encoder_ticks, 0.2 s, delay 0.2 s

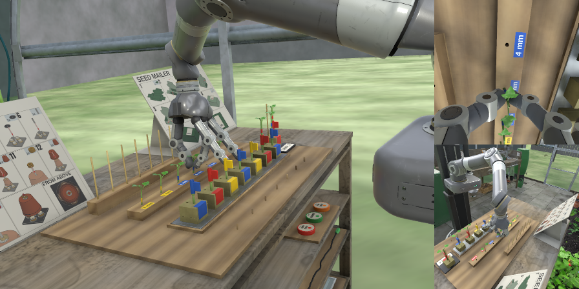R joints -22 66 -58 74 31 94 102, 698 -71 64, -9 13 -99, -98 -19 6, 0, tips 0 -13 176, 30 118 163, 0 11 179, -30 114 166. Torso joints 814. Camera -17 679 381, 62 -74 -26, -78 -62 -8
1802,2804,1385,2886,2403,3114,3203,0,0,-13,176,30,118,163,0,11,179,-30,114,166,814

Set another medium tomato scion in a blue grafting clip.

1802,2802,1384,2886,2400,3115,3203,0,0,-7,175,30,113,167,0,2,176,-30,115,165,814
